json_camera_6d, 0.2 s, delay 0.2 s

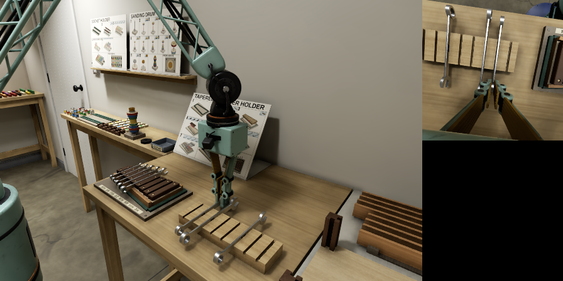R 34 176 801, 1 94 34, -75 -21 62, 6. Base. Camera 481, -1 -94 -34
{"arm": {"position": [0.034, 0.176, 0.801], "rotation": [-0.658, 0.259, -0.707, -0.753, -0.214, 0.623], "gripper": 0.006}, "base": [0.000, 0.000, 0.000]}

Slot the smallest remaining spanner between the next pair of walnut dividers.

{"arm": {"position": [0.024, 0.140, 0.797], "rotation": [-0.659, 0.260, -0.706, -0.752, -0.214, 0.623], "gripper": 0.000}, "base": [0.000, 0.000, 0.000]}
